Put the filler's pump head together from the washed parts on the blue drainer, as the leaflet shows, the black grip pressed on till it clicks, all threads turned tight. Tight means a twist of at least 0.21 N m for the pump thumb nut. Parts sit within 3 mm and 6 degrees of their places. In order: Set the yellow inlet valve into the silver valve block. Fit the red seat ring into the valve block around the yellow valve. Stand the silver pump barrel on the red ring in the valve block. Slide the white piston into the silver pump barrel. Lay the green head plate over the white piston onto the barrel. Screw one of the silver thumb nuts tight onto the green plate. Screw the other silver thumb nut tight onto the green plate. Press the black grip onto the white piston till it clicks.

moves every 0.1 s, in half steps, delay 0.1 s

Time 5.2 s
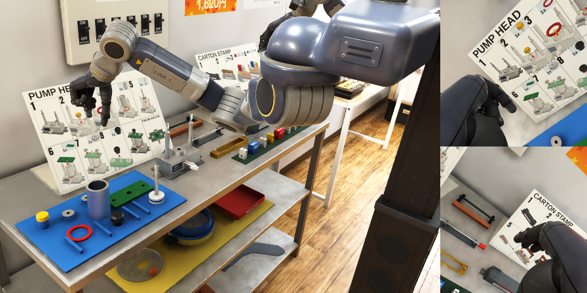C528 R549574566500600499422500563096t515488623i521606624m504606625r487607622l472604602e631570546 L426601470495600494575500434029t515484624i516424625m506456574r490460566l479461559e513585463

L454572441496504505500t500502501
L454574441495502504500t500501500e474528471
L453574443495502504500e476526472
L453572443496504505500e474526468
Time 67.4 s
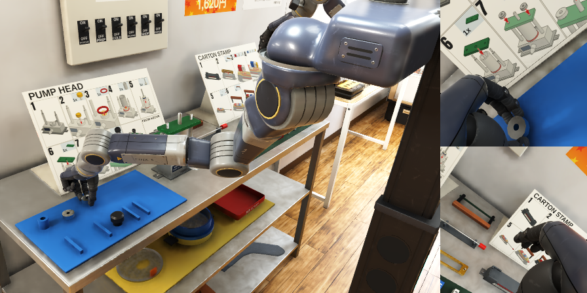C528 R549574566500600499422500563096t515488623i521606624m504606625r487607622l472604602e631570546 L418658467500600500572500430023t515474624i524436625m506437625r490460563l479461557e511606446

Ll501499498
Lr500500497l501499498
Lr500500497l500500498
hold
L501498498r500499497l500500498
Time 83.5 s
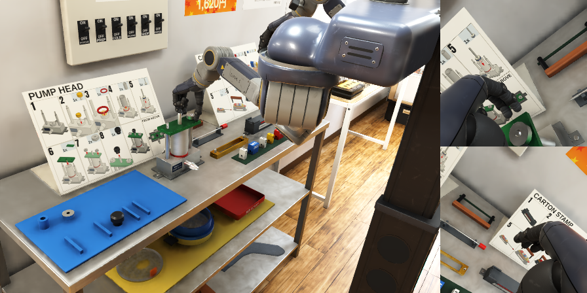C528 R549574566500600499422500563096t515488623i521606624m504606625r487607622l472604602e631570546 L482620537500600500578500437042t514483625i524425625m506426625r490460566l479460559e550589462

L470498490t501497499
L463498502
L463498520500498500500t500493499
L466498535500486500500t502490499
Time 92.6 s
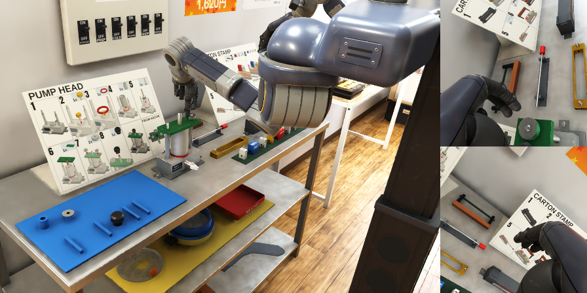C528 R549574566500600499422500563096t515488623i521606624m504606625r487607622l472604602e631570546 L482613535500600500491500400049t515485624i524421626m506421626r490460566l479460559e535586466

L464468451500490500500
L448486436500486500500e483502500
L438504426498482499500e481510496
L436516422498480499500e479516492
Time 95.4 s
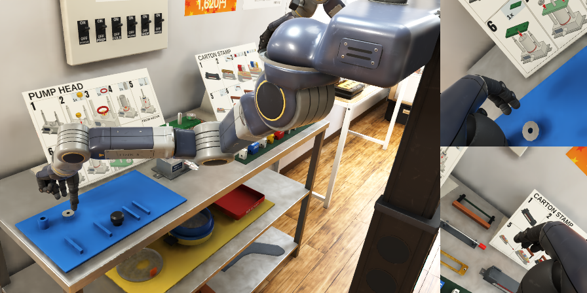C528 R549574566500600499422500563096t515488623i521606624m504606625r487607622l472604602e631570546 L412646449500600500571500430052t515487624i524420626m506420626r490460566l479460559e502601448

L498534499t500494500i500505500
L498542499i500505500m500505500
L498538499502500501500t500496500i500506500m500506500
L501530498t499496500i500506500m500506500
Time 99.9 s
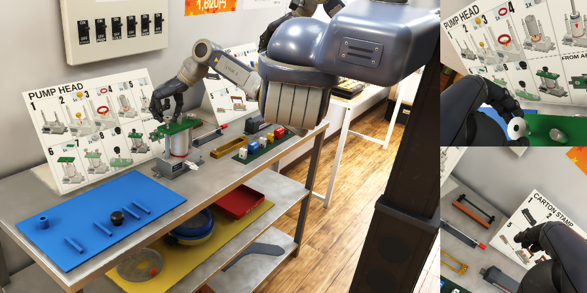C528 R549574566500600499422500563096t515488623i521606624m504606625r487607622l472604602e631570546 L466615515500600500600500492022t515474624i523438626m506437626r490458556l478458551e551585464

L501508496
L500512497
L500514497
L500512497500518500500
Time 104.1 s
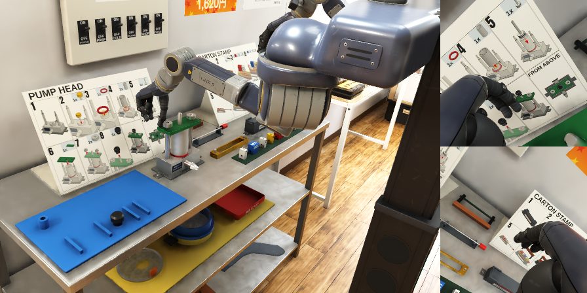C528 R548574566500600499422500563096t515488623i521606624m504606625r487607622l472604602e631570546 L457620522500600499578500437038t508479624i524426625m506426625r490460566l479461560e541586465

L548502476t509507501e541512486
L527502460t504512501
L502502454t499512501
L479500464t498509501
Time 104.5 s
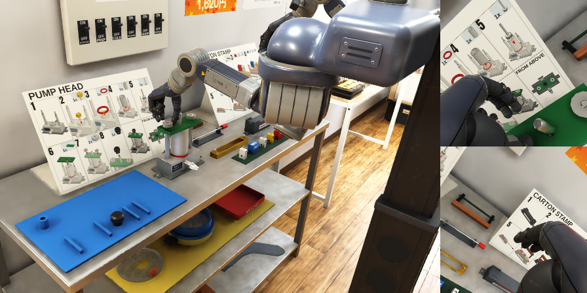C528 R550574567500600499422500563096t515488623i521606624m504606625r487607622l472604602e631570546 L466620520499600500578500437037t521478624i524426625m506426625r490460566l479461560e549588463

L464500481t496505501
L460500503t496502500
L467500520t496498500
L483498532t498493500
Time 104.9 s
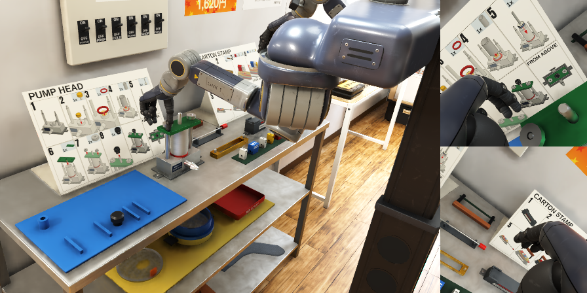C528 R549574566500600499422500563096t515488623i521606624m504606625r487607622l472604602e631570546 L459620516500600499578500437051t517491625i524426625m506426625r490460566l479461560e545588464

L500496540t501490500
L522496534t505489500
L543498522503500500500t510491500
L552500501t511498501e538506489
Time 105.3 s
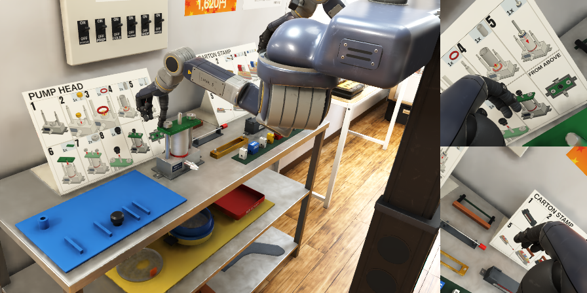C528 R548574566500600500422500563096t515488623i521606624m504606625r487607622l472604602e631570546 L457620522499600499578500437040t507481623i524426625m506426625r490460566l479461560e541586465

L548502479t511507502e541510486
L528504459t506512502
L507502453t501513502
L497500470t498509501
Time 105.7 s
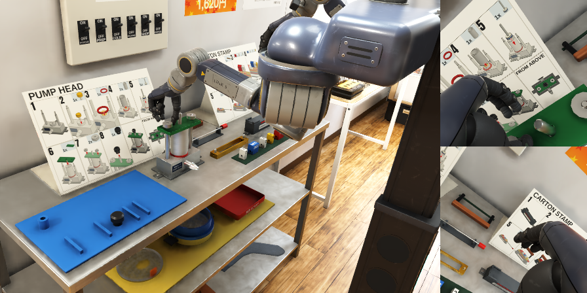C528 R550574567500600499422500563096t515488623i521606624m504606625r487607622l472604602e631570546 L466620520500600500578500437037t521477624i524426625m506426625r490460566l479461560e549588463

Lt496506501
Lt495498500
L503498500
Lt497495499
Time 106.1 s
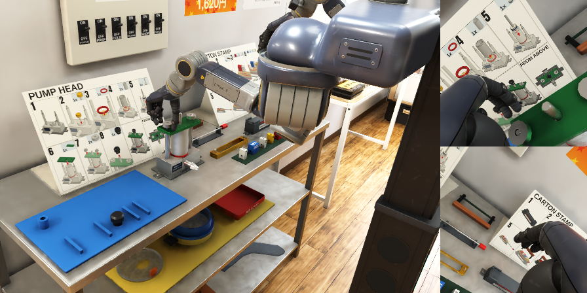C528 R549574566500600499422500563096t515488623i521606624m504606625r487607622l472604602e631570546 L465620517500600500578500437045t518486625i524426625m506426625r490460566l479461560e549590462

hold
L490498493t499497500
L474500488
L462500494t499497500
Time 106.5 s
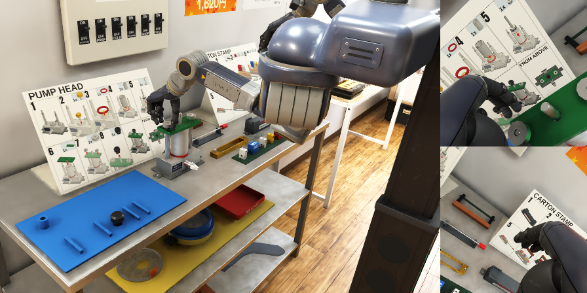C528 R549574566500600499422500563096t515488623i521606624m504606625r487607622l472604602e631570546 L464620516500600500578500437043t516484625i524426625m506426625r490460566l479461560e548589462

L459498512t498494499
L470498527t499491499
L488498539t502490499
L510498537t505492499
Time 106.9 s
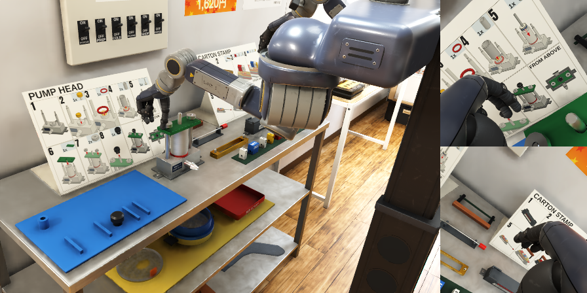C528 R549574566500600500422500563096t515488623i521606624m504606625r487607622l472604602e631570546 L457620518500600500578500437043t510484624i524426625m506426625r490460566l479461560e542587465

L531498526t507496500
L544498505e529502494
L545498484t506504501e538508489
L532500467t503508501e531514486
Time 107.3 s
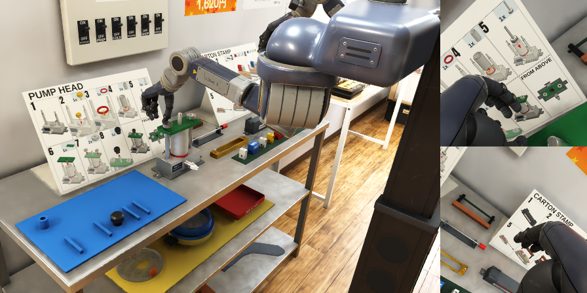C528 R549574567500600499422500563096t515488623i521606624m504606625r487607622l472604602e631570546 L463620524500600500578500437030t516471623i524426625m506426625r490460566l479461560e546587464

L512502457t500510501e518516486
L488502459t497510501e502508494
L468502469t494508501
L458500486t492504501
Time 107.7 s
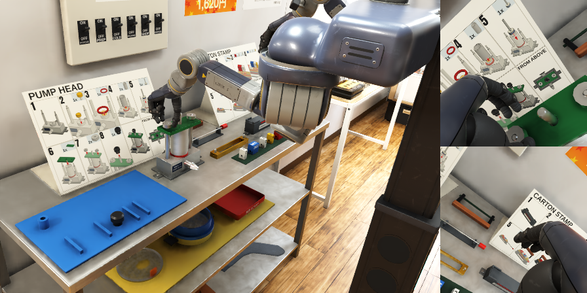C528 R549574566500600499422500563096t515488623i521606624m504606625r487607622l472604602e631570546 L465620518500600500578501437040t522481624i524426625m506426625r490460566l479461560e549589462

L458500509t492498500
L470498527t495493500
L487498538t499490499
L510498537t503489500
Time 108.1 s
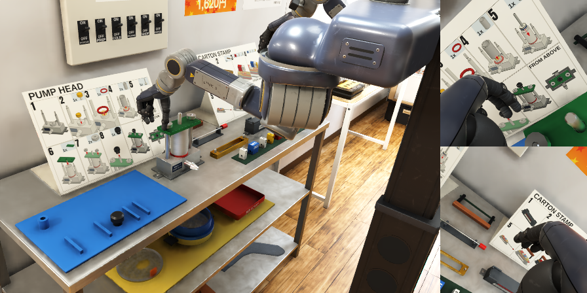C528 R549574566500600500422500563096t515488623i521606624m504606625r487607622l472604602e631570546 L457620518500600500578500437049t510490625i524426625m506426625r490460566l479461560e542587465

L532498527t506491500
L544498508t508496500
L546500485t509502501e537510488
L534502468t507508501e535512486
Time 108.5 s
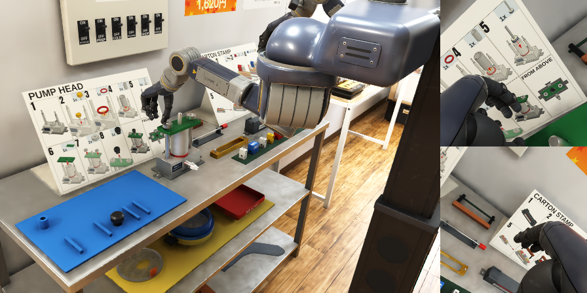C528 R549574567500600499422500563096t515488623i521606624m504606625r487607622l472604602e631570546 L462620524499600500578501437029t514470623i524426625m506426625r490460566l479461560e546587464

L513502455t503512502
L498502459t498513502
Lt495510501
Lt494505500
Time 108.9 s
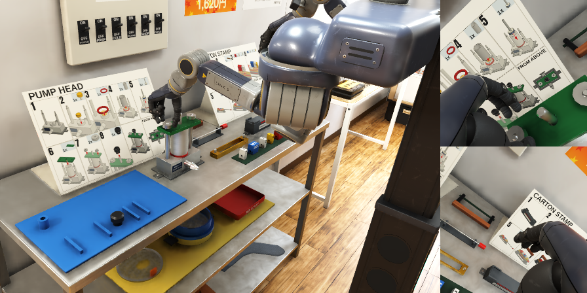C528 R549574566500600499422500563096t515488623i521606624m504606625r487607622l472604602e631570546 L466620517500600500578501437040t522480624i524426625m506426625r490460566l479461560e549589462

Lt496500500
Lt498497500
L502498497
L499498494
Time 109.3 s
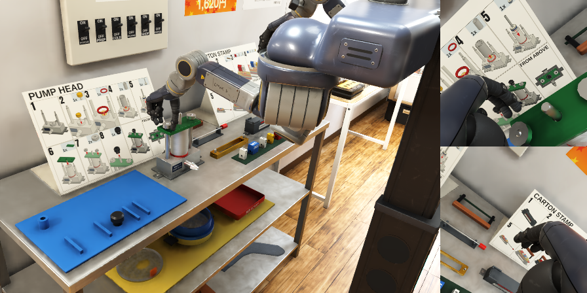C528 R549574566500600499422500563096t515488623i521606624m504606625r487607622l472604602e631570546 L465620517500600500578500437043t515484625i524426625m506426625r490460566l479461560e549590462

L483498492t500497500
L469498492
L462498501t498495499
L464498515t498492499
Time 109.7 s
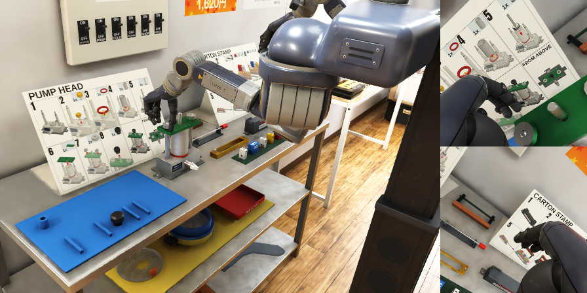C528 R549574566500600499422500563096t515488623i521606624m504606625r487607622l472604602e631570546 L462620516500600500578500437046t516486625i524426625m506426625r490460566l479461560e547589463

L477498530t500489499
L494498538502498501500t504490499
L514498541500486500500t505493499
L531498536500472500500t506498500
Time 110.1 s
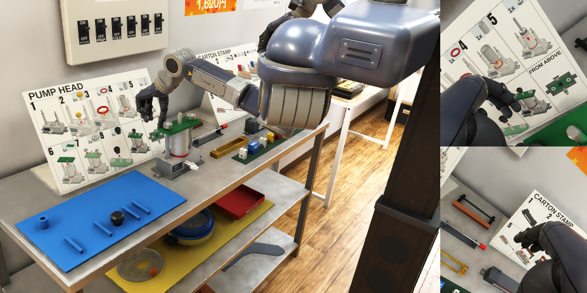C528 R548574566500600499422500563096t515488623i521606624m504606625r487607622l472604602e631570546 L457620522500600500579500439036t513477624i524426625m506426625r490460566l479461560e541586465

L546496502502466501500t503501500e539502492
L552498464502466501500t500504501e557514480
L535500444502466501500t499505501e546518479
L507500443500466500500
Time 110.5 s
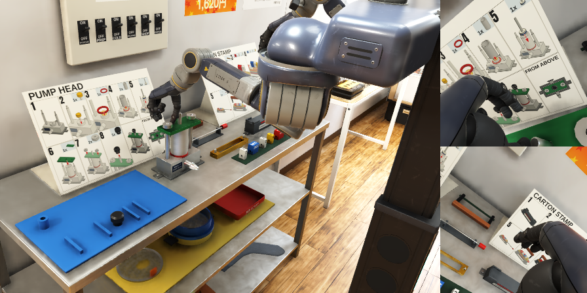C528 R549574567500600499422500563096t515488623i521606624m504606625r487607622l472604602e631570546 L466620523500600500590500457036t516477624i524426625m506426625r490460566l479461560e549587463

L498500463498462499500t499502500
L498500486498460499500
L500498497500460500500
L501498498500462500500
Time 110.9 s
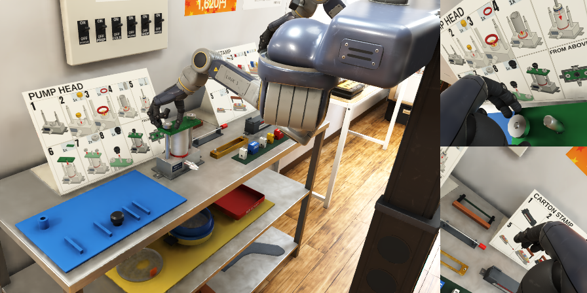C528 R549574566500600499422500563096t515488623i521606624m504606625r487607622l472604602e631570546 L467620515500600500599500484040t515480624i524426625m506426625r490460566l479461560e552589462

L501498498500478500500
hold
hold
L500500497500500500500
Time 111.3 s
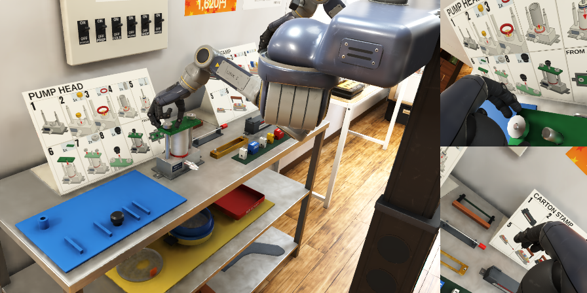C528 R549574566500600499422500563096t515488623i521606624m504606625r487607622l472604602e631570546 L467620515499600500600501502040t515481624i524426625m506426625r490460566l479461560e550587463

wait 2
L502498497t500496500i500505500m500505500
Lt500488500i500512500m500512500
Li500512500m500512500
L501500496t500496499i500502499m500502499
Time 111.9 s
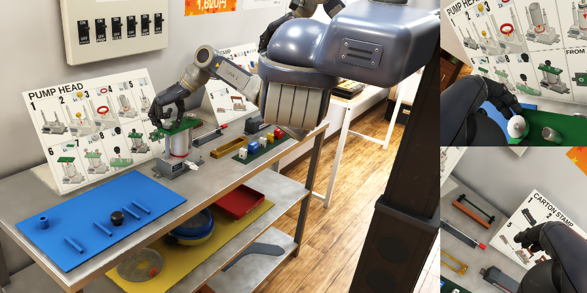C528 R549574566500600499422500563096t515488623i521606624m504606625r487607622l472604602e631570546 L467620515499600500600501502031t515477624i524430626m506430626r490460566l479461560e550587463

Lt501485495i499507497m500506496r500500498l500499498
L501500496501504498500t503471489i498514495m500513494r500500497l500500497
L500498497500526500500t504464484i497519493m499517492l501500497
L500498497500552500500i497518494m499517493r500500497l501500497e512506491
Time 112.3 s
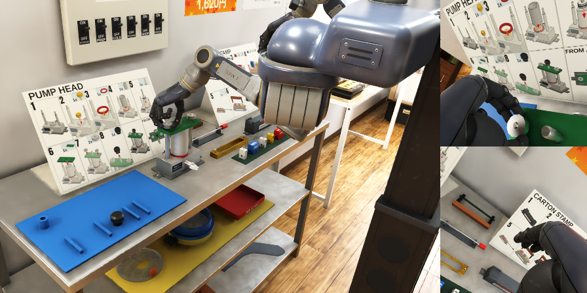C528 R549574566500600499422500563096t515488623i521606624m504606625r487607622l472604602e631570546 L467620515500600500600500501022t515471624i524435625m506435624r490460565l479461558e551588463

L500498497500562500500t504464484i497519493m499516493r500500497
L500498497500564500500t503472489i498516495m500512495l500500498
L501498498500564500500t502476492i498514496m501509497r500500497l500500498
L501498498500564500500t501476492l500500498
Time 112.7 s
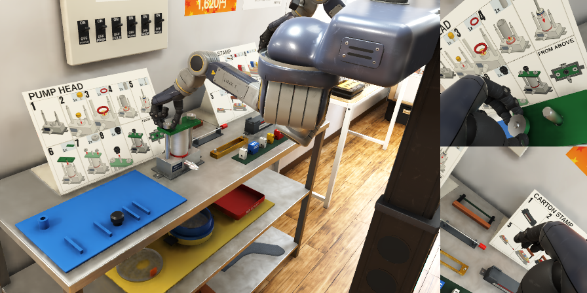C528 R549574566500600499422500563096t515488623i521606624m504606625r487607622l472604602e631570546 L467620515500600500591500459019t516470624i524435625m505437624r490460561l479461555e552590461

L501498498500566500500t500475491i498515495r500499497l500499498
L503498500502562501500t499473489i498517494m500510495l500499498e473498510
L503498500503538500500t499471488i498518494m500511495r500499498
Lt498471488r500499498l500499499
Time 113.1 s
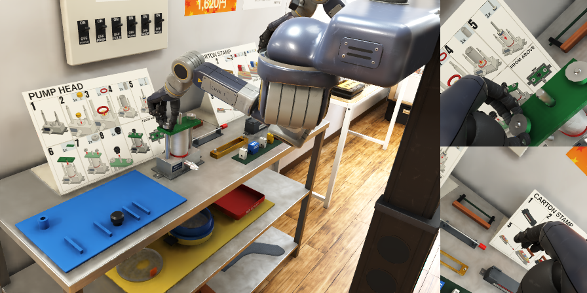C528 R549574566500600499422500563096t515488623i521606624m504606625r487607622l472604602e631570546 L466620514499600500560500420019t519470624i523434625m506438624r490459558l479460552e547591462

Lt497471488l500499499
L504498501500502500500m500509496r500499499
hold
L504498501500506500500t496472488i499518494r499498499
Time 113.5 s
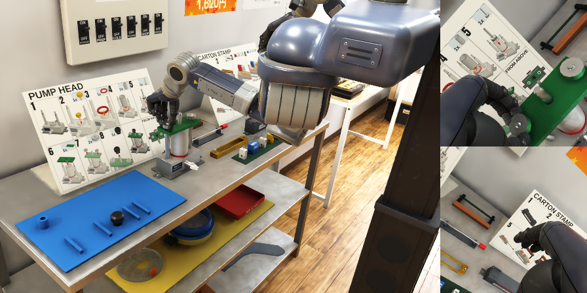C528 R549574566500600499422500563096t515488623i521606624m504606625r487607622l472604602e631570546 L466620514500600500558500419019t519470624i523434625m506439624r490458556l478459551e547591462

L504498501500528500500
L504498501498550499500
L506498502498562499500t496473489m500508496
L506498502501562498500e450488513
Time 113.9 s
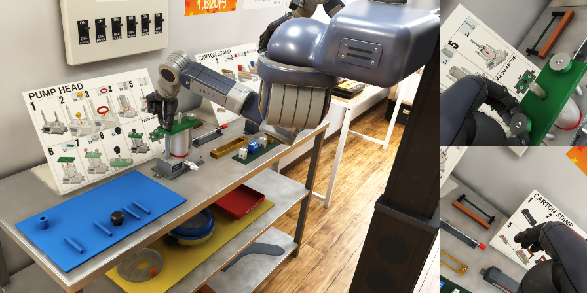C528 R549574566500600499422500563096t515488623i521606624m504606625r487607622l472604602e631570546 L466620514499600500531500405019t518470624i523433625m506439624r490457556l478459551e540591463

L507498500501542498500
Lt494472489m500506498
hold
hold
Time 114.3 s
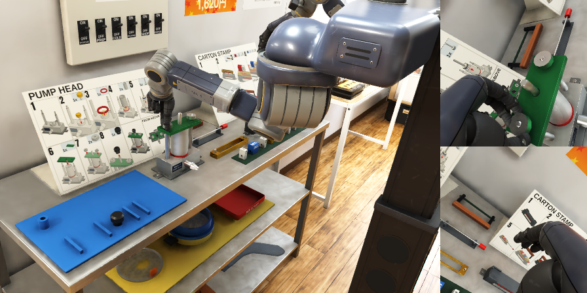C528 R549574566500600499422500563096t515488623i521606624m504606625r487607622l472604602e631570546 L466620515500600500514500401019t518470624i524433626m505439624r490457556l478459551e536589464

L501498498500500500500t494473489
hold
hold
hold
L500498497500500500500t493474489i497518494
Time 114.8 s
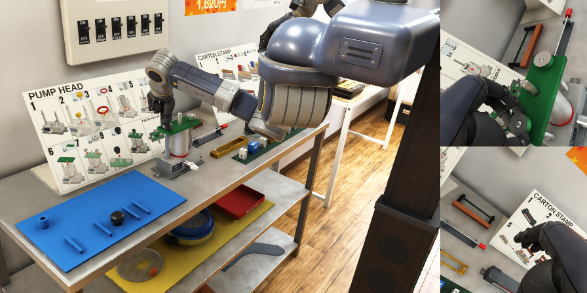C528 R549574566500600499422500563096t515488623i521606624m504606625r487607622l472604602e631570546 L466620515499600500515500401019t518470624i525433626m505439624r490457556l478459551e536590464

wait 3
Lt495475490i497517494
Lt496488496i499508498m501503499
Lt500501500i500499500m500499500
Lt500502500i500498500m500498500
Lt499503500i500497500m500497500
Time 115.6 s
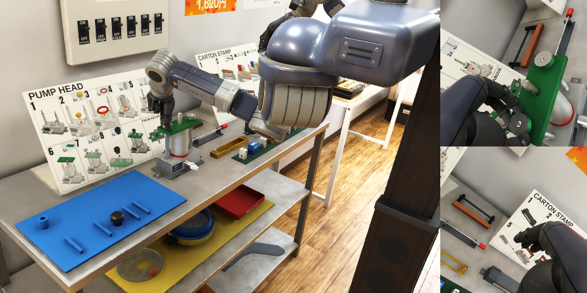C528 R549574566500600499422500563096t515488623i521606624m504606625r487607622l472604602e631570546 L466620514499600500516500401020t518471624i525432626m505439624r490457556l478459551e536590464

Lt499503500i500497500m500496500
Lt498504500i499496500m500493500r500502502l500501502
Li499500500m501492501r500501504l501503503
Lt498502501m501495501r500502507l501502505
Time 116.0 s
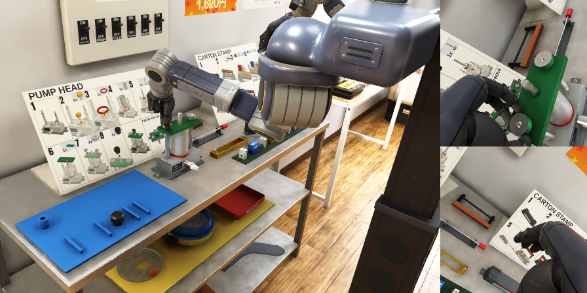C528 R549574566500600499422500563096t515488623i521606624m504606625r487607622l472604602e631570546 L466620515499600500515500401029t518475624i525428626m505434624r490457556l478459551e536589464

Ll501501503
Lr500500504l500500502
Lt499500500r500500502l500500502
Lr500500502
